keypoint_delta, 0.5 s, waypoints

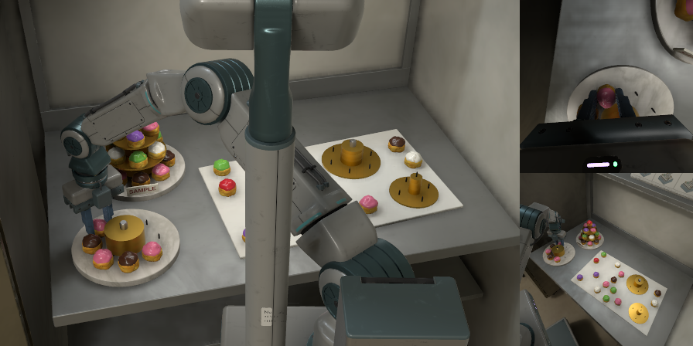R -322 1034 1172, 0 100 0, 77 0 64, 32. Camera 1068, 1 61 79, 100 -1 0

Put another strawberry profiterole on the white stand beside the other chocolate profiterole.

R500501500485500488514500512
